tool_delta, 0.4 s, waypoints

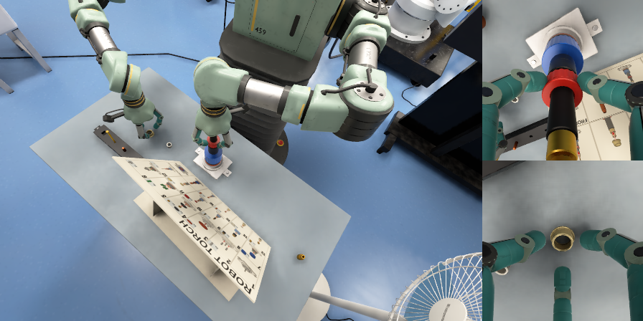R -246 706 434, 0 100 0, -2 0 100, 38, tips 0 -27 146, 23 14 147, -24 14 146. L -12 581 333, 0 100 0, 79 0 -61, 32, tips 0 24 146, 21 -13 146, -21 -11 146. Base. Camera 744, 11 90 42, 99 -12 0

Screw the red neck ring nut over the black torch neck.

R500500500500500500501t500500500i501500500m500500500 L500500500500500634484t500487494i485510492m517508491 B500500500
